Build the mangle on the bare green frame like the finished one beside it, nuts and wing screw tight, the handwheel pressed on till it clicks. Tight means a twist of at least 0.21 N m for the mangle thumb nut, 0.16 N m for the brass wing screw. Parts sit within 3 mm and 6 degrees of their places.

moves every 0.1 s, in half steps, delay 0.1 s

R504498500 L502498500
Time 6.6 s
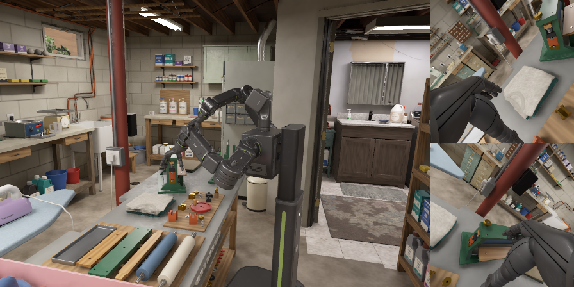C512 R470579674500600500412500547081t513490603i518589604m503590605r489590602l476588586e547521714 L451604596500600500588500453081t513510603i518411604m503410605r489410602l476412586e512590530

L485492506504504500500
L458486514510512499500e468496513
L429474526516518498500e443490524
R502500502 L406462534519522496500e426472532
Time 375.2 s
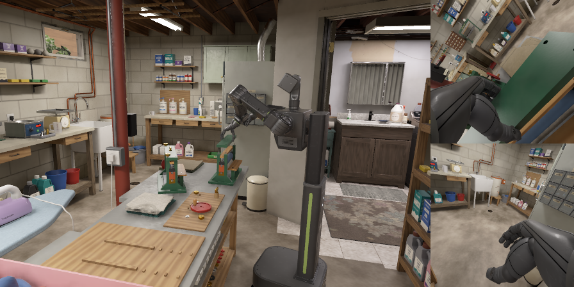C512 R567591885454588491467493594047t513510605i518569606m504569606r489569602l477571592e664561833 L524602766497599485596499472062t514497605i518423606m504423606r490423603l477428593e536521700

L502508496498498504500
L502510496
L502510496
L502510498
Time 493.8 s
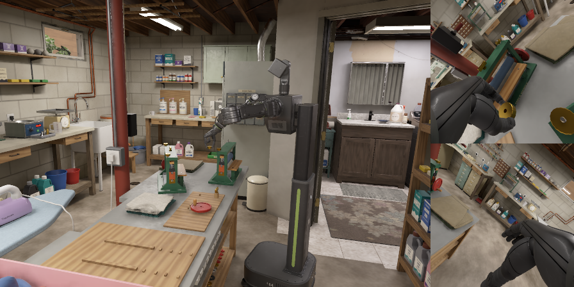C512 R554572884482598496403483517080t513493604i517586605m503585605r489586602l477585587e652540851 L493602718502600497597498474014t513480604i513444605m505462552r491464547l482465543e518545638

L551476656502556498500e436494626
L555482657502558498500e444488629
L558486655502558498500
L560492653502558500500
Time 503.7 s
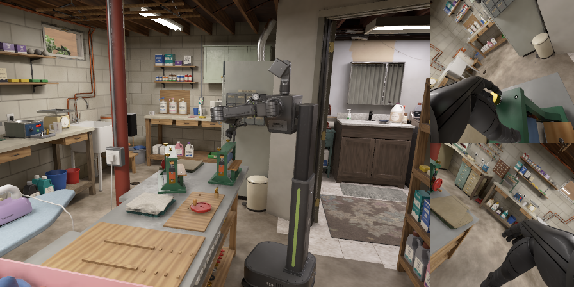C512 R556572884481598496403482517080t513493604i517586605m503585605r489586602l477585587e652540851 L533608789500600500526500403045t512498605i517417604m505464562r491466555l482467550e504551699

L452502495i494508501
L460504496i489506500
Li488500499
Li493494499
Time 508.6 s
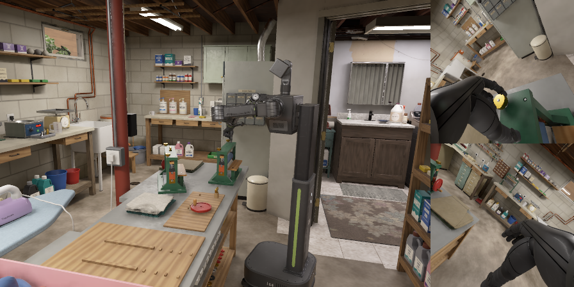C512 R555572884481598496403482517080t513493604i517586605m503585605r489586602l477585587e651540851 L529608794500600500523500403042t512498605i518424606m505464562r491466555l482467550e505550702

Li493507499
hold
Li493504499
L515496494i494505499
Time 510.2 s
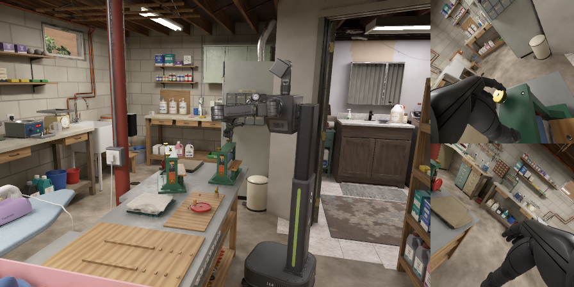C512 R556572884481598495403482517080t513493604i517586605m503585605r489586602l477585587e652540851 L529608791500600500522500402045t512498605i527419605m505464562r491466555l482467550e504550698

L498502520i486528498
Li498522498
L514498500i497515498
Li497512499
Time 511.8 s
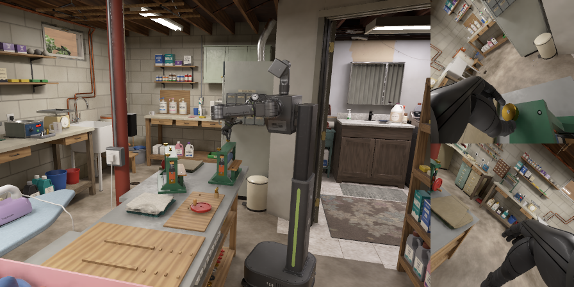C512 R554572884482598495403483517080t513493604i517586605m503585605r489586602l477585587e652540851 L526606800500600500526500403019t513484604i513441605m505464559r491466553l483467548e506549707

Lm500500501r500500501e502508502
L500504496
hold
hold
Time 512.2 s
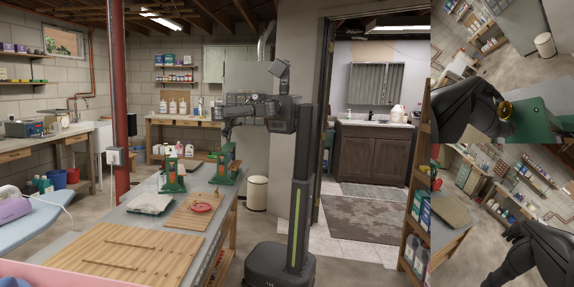C512 R555572884482598496403483517080t513493604i517586605m503585605r489586602l477585587e652540851 L526609799500600500526500403025t513487605i512434606m505464562r491466555l482467550e506550707

hold
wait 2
L502496496
hold
hold
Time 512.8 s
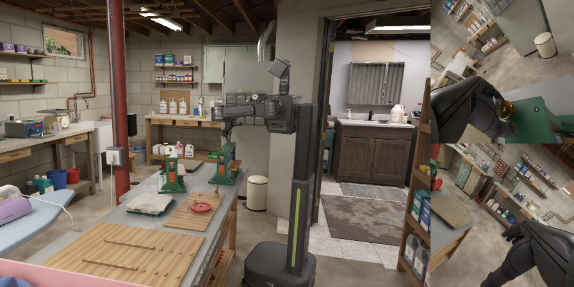C512 R555572884482598495403483517080t513493604i517586605m503585605r489586602l477585587e652540851 L526609799500600500526500403025t513487605i512434606m505464562r491466555l482467550e506550707

hold
Lt500496500i500504500
Lt500494500i500506500
Li500506500
Lt500495500i500507500
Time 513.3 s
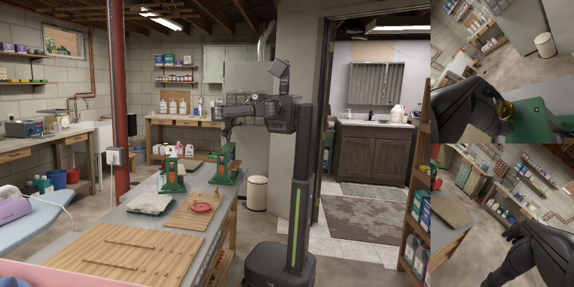C512 R555572884482598495403483517080t513493604i517586605m503585605r489586602l477585587e652540851 L526609799500600500526500403021t513484605i512437606m505464562r491466555l482467550e506550707

Lt500496500i500507500
Lt500496500i500502500
Lt500494499i501509498
Lt501482495i503520493m500500498r500500498l500500498
Lt503472489i505530487m500500497
Lt504469486i507533484r500500497l501500498
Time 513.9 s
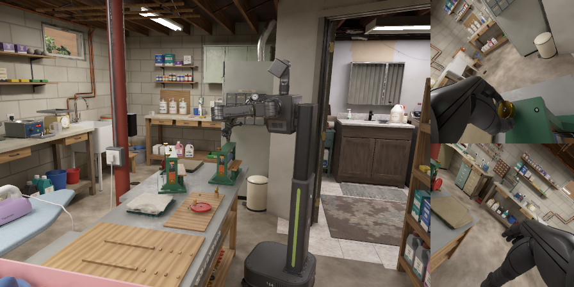C512 R555572884482598495403483517080t513493604i517586605m503585605r489586602l477585587e652540851 L526609799500600500526500403014t512479605i512443606m505464562r491466555l482467549e506550707

L502498496500504500500t505468486i507533483m500500497l501499498
L504498496500516500500t505468485i507534482m500500497r500500498
L504498496500530500500r500500498l500500498
L504498496500540500500m500500497r500500498l500500498
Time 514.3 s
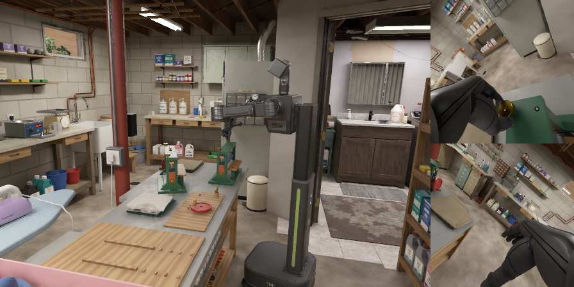C512 R554572884482598495403483517080t513493604i517586605m503585605r489586602l477585587e652540851 L526609799500600500524500403011t512477604i512444605m505464558r492466552l482467547e506550706

L504498496500546500500r500500498
L504498496500546498500
L504498496500546498500m500500498r500499498l500499498
L504498496502548500500
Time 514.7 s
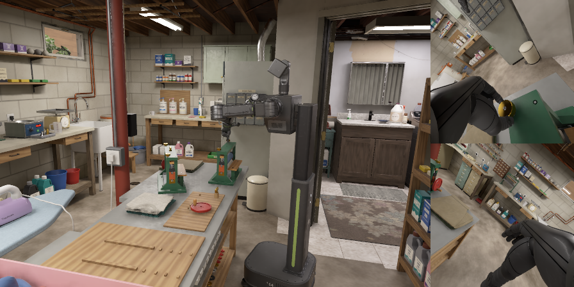C512 R554572884482598495403483517080t513493604i517586605m503585605r489586602l477585587e652540850 L526609799500600499501499400011t513477604i512444605m506464555r492466550l482467545e505548705

L504496496502548500500e501496506
L504498496500548500500m500499499r500499499l500499499
L504498496500548500500
L505498494500548500500
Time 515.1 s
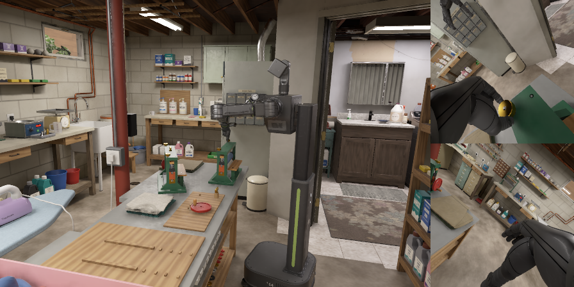C512 R554572884482598495403483517080t513493604i517586605m503585605r489586602l477585587e652540850 L526609800500600500475500403011t513477604i512444605m506463553r492465548l482465543e505548706

L505498494500548498500
L505496494500548498500
L505496494500548498500
L505498492500548498500
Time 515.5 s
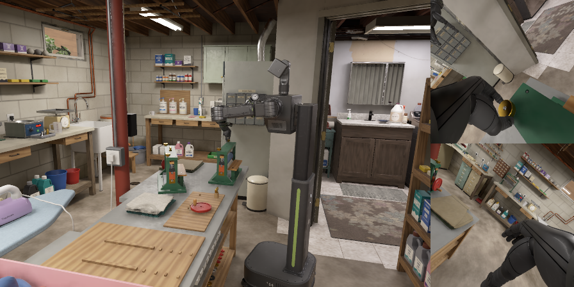C512 R555572884482598495403483517080t513493604i517586605m503585605r489586602l477585587e652540850 L526609800500600500451500413011t513477604i512444605m506463553r492465548l482465543e506551707

L505498492500548500500
L505498492500548500500
L505498492500548500500e516510536
L505498492500548500500e518508538
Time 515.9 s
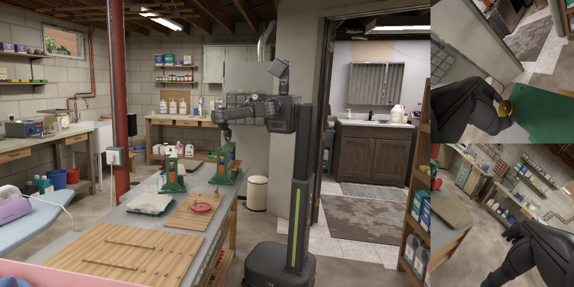C512 R555572884482598495403483517080t513493604i517586605m503585605r489586602l477585587e652540850 L526609800500600500430500428011t513477604i512443605m506463553r492465548l482465543e508555711

L505498492500548500500e518502538
L503498492500548500500
L503498492500548500500
L503496492500548500500e523492547
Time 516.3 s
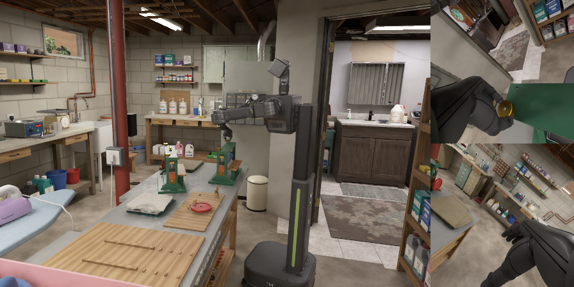C512 R555572884482598495403483517080t513493604i517586605m503585605r489586602l477585587e652540850 L526609800500600500414500449011t512477604i512444605m506463553r492465548l482465543e511555717

L503498490500548500500e524486553
L503498490500548500500e525476551
L503498492500548500500e530470558
L503498490498548500500e535450566
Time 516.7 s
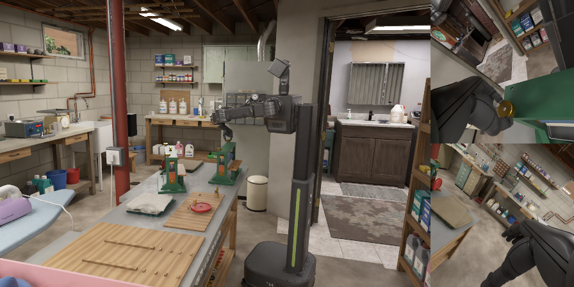C512 R555572884482598495403483517080t513493604i517586605m503585605r489586602l477585587e652540850 L526609800500600500404500473012t511477604i512444605m506463553r492465548l482465543e514554724

L503496492500544500500e539434569
L499496492500530502500e531448552
Le521468532
hold
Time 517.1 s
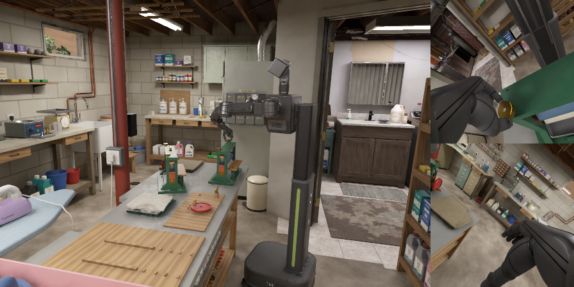C512 R554572884482598495403483517080t513493604i517586605m503585605r489586602l477585587e652540850 L527609800501600500400501495012t510478604i512445605m506463553r492465548l482465543e519545732

L499496492500502500500
hold
Lt508467485i507533483r500499499
L501498494
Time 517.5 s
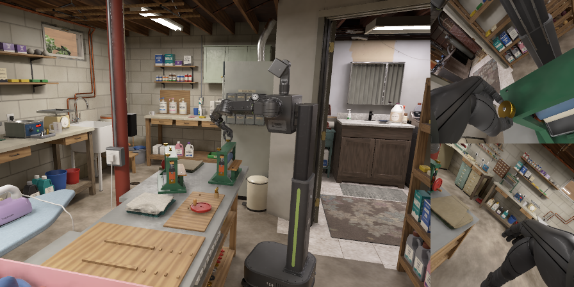C512 R555572884482598495403483517080t513493604i517586605m503585605r489586602l477585587e652540850 L527609800500600500400500499012t511478604i512444605m506463553r492465548l482465543e520543734

hold
hold
hold
hold
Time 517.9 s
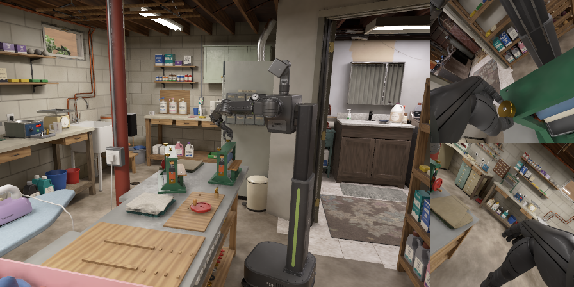C512 R555572884482598495403483517080t513493604i517586605m503585605r489586602l477585587e652540850 L527609800500600500400500500012t512478604i512444605m506463553r492464547l482465543e520543734

Lt504481494i504520493
Lt500498500i500502500
Lt500501500i500499500
Lt500501500i499499500
Lt501501499i500499499
Lt501502500i500499500
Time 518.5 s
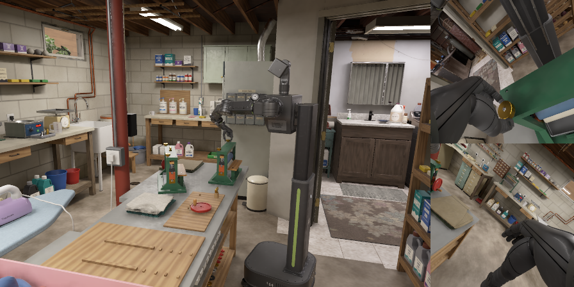C512 R555572884482598496403483517080t513493604i517586605m503585605r489586602l477585587e652540850 L526609800500600500400500499016t511480604i512441606m506463553r492464547l482465543e520543734

Lt501508500i500493500m500501503r500500501l500500501
L502498496i500492500m500501506r500500503l501502505
Lt501505501i501495500m500501506r500501504l500501503
Li500499500m500500505r500502506l500502505
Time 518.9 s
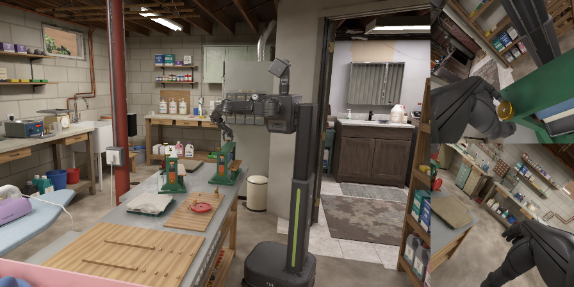C512 R555572884482598495403483517080t513493604i517586605m503585605r489586602l477585587e652540850 L526609800500600500400500499024t512486604i512435606m506464556r492464548l482465544e520543734

L500498496500484500500t500499500m500500504
L501498494500454500500t500499500r500500502l501501503e467498454
L499498492500422500500r500500502e446502424
L499496492500402500500e440510405
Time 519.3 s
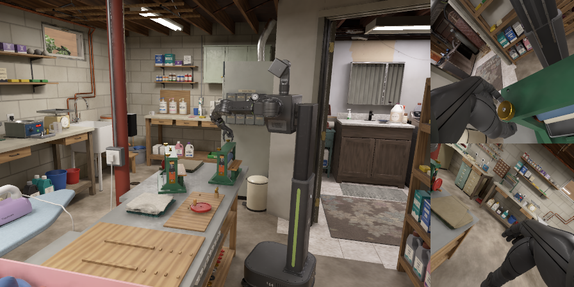C512 R555572884481598495403483517080t513493604i517586605m503585605r489586602l477585587e652540850 L526609800500600499401500486025t512487604i512434605m506464562r492465554l482468549e518543732

L501496494502394500500l500500501e448494408
L502494496504392500500r500501501
L504494498504392498500
L504496498504390498500
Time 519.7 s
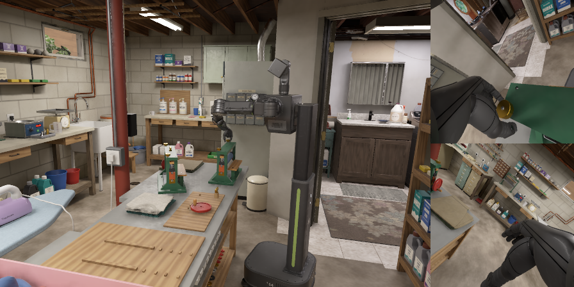C512 R554572884482598496403483517080t513493604i517586605m503585605r489586602l477585587e652540851 L526609799499600499420498440025t512487605i512434605m506464562r492466555l482468550e509542717

L504496498502402498500e505408492
L502496496502428496500
L504496496502452496500
L502496496502468498500
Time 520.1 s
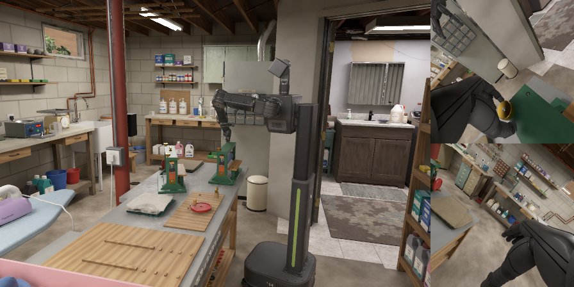C512 R555572884481598495403483517080t513493604i517586605m503585605r489586602l477585587e652540851 L526609799499600499467499406025t512487605i512434605m506464562r492466556l482468550e509528714

L502498496502474500500
L502498498500476500500
L504498498500476500500
L521504494496480496500e534466536
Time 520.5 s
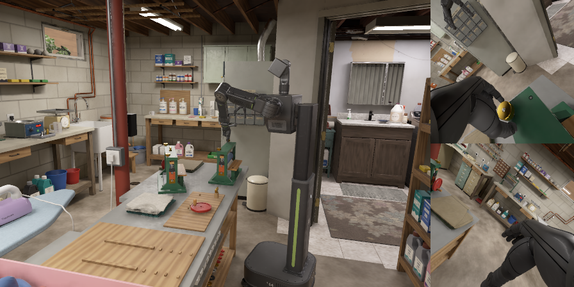C512 R555572884482598495403483517080t513493604i517586605m503585605r489586602l477585587e652540851 L526609800500600500481500402025t512487605i512434605m506464562r492466556l482468550e513518719

L527506491495482493500e472548477
L503500492498462500500e424628419
L480494496502430504500e426642418
L466490498505422509500e459604449
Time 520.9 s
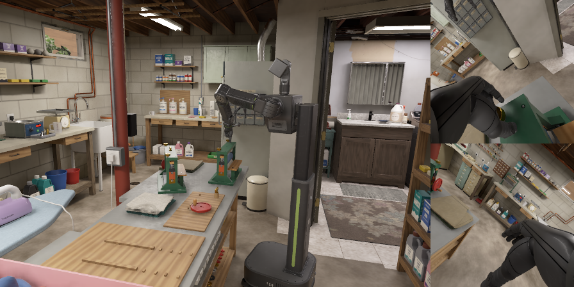C512 R555572884481598495403482517080t513493604i517586605m503585605r489586602l477585587e652540851 L530610799503600496495496400025t512487605i512434605m506464562r492466556l482468550e512520719

L478490502507442507500
hold
hold
hold
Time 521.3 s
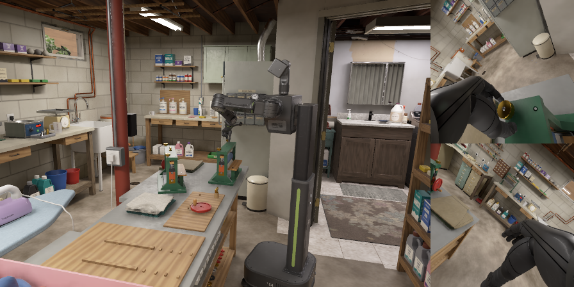C512 R555572884481598495403483517080t513493604i517586605m503585605r489586602l477585587e652540850 L526609799500600499525499403025t512487605i512434605m506464562r492466556l482468550e507533712

hold
hold
L500498496
hold
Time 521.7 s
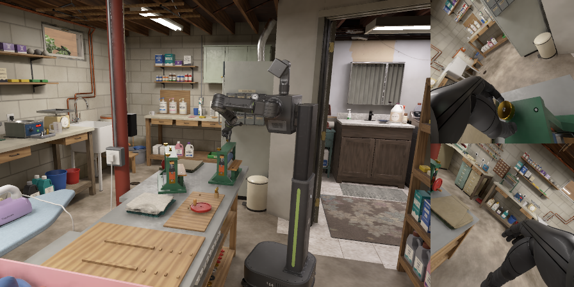C512 R554572884482598496403483517080t513493604i517586605m503585605r489586602l477585587e652540851 L526609799500600500526500403025t512487605i512434605m506464562r492466556l482468550e507534712

hold
L504498498
L502498498
hold
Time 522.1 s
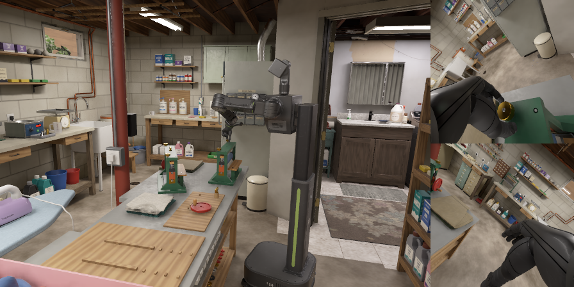C512 R555572884482598495403483517080t513493604i517586605m503585605r489586602l477585587e652540851 L527609799500600500526500403025t512487605i512434605m506464562r492466556l482468550e507534712

hold
Lt500495500i500506500
hold
Lt500495500i500506500
Lt500496500i500506500
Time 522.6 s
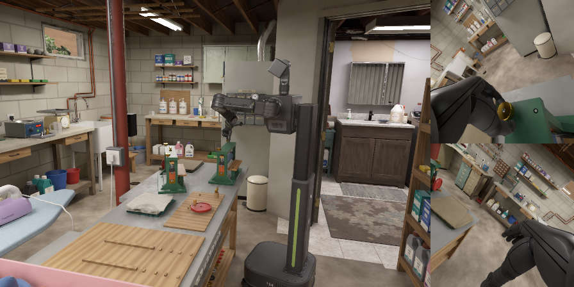C512 R555572884482598495403483517080t513493604i517586605m503585605r489586602l477585587e652540851 L527609799500600500526500403019t512483605i512439606m506464562r492466556l482468550e507534712

Lt500496500i500506500
Lt500496500i500506500
Lt500495500i500501500
Lt501487497i502515496m500500499r500500499l500500499
Lt502474491i505528489m500500498r500500497l501500498
Lt504465483i508537480m500500497
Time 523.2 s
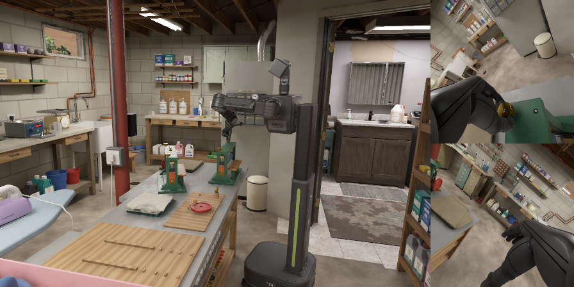C512 R555572884482598495403483517080t513493604i517586605m503585605r489586602l477585587e652540851 L527609799500600500526500403013t513479605i512443606m506464562r492466555l482468550e507534712

L502498496500506500500t504466484m500500497l501500498
L502498496500520500500t504465483i508537480m500500497r500500498l501500498
L502498496500534500500m500500497r500500498
L502498496500544500500r500500498l500500498
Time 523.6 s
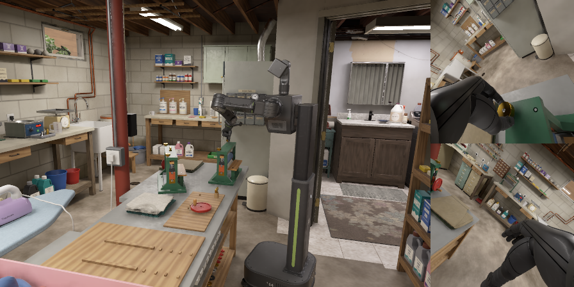C512 R554572884482598495403483517080t513493604i517586605m503585605r489586602l477585587e652540851 L527609799500600500520500402011t513478604i512444606m506464558r492467552l483468547e507533712

L502500496500546500500i508537480m500500497r500500498l500500498
L500498496500546500500
L500498496500546500500m500500498r500500498l500499498e500504502
L500498496502546500500
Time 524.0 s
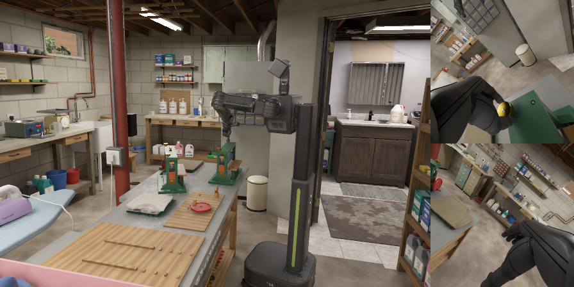C512 R555572884482598495403483517080t513493604i517586605m503585605r489586602l477585587e652540851 L527609799500600499495499400011t513477604i512444606m506464555r492467550l483467545e507530712

L500498496502546500500m500499499r499499498
L500498496502546500500
L502498496500548500500
L502498496500548500500
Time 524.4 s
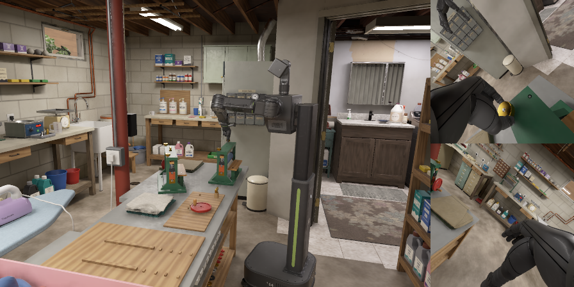C512 R555572884482598495403483517080t513493604i517586605m503585605r489586602l477585587e652540851 L526609799499600500470500405011t514477604i512444606m506463553r492466548l482466544e507534710

L502498496500548500500m500499499r500499499l500499499
L502498496500548498500
L502498496500548498500
L502498496502548498500
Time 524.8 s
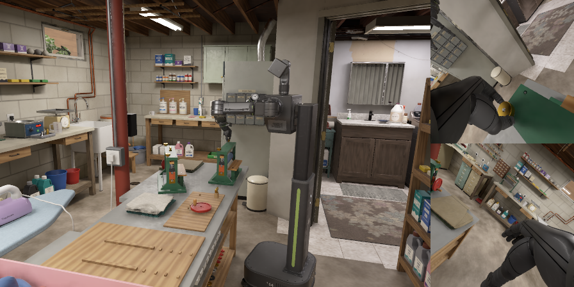C512 R555572884482598495403483517080t513493604i517586605m503585605r489586602l477585587e652540851 L527609800500600499446500416012t514477604i512444606m506462553r492465547l482466543e506543710

L503498494502548500500
L502498496502548500500e513518528
L502500496500548500500
L500498496500546500500
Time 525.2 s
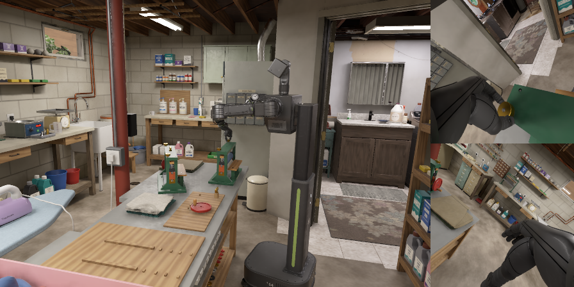C512 R555572884482598495403483517080t513493604i517586605m503585605r489586602l477585587e652540850 L527609799500600500426500433012t513477604i512444606m506462553r492465547l482465543e508549712

L500498496500546500500
L501498494500546500500
L501498494500546500500e523504547
L500498496500546502500
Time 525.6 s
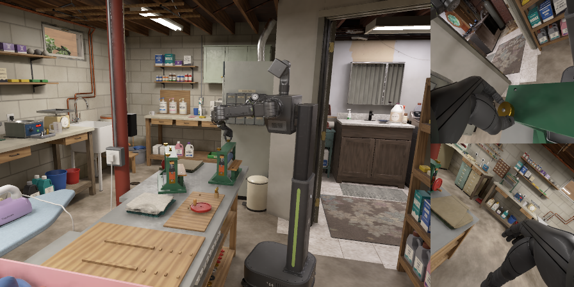C512 R555572884482598496403483517080t513493604i517586605m503585605r489586602l477585587e652540851 L527609799501600500411501454012t513477604i512444606m506462553r492465547l482465543e510551718

L502498496500546502500
L503498494500546502500e529492551
L501500494500548500500e533482552
L503500494500548500500e537462564
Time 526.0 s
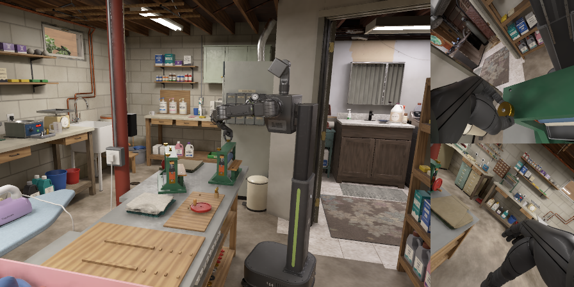C512 R555572884482598495403483517080t513493604i517586605m503585605r489586602l477585587e652540850 L527609799500600500403500476012t513477604i512444606m506462553r492465547l482465543e514550725

L500498496500540500500e538458556
hold
hold
hold
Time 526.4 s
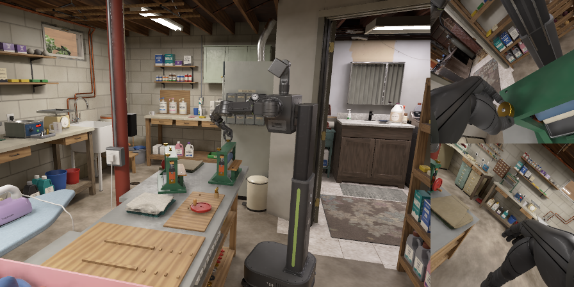C512 R555572884482598495403483517080t513493604i517586605m503585605r489586602l477585587e652540850 L527609799501600500400501499012t513478604i512444606m506462553r492465547l482465543e519545733

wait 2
Lt502473490i506530487r500499500
Lt501490498i502511498
Lt500501500i500499500r500501500
Lt500501500i500499500r500501500
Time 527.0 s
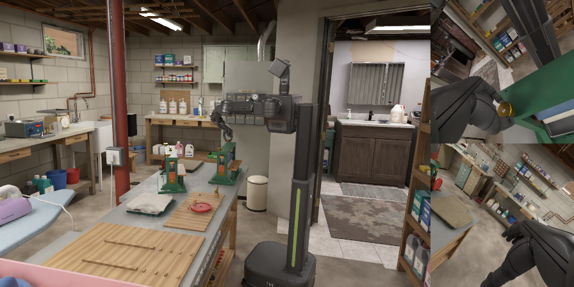C512 R555572884482598495403483517080t513493604i517586605m503585605r489586602l477585587e652540851 L526609799500600500400500499013t513478605i512443606m506462553r492465547l482465543e519544733

Lt500502500i500499500
Lt500502500i500499500
Lt500505499i500496499m500500501r500500501l500500501
Lt500508500i501491499m500501505r500500503l501502502
Lt500506500i500493499r500501503l500501504
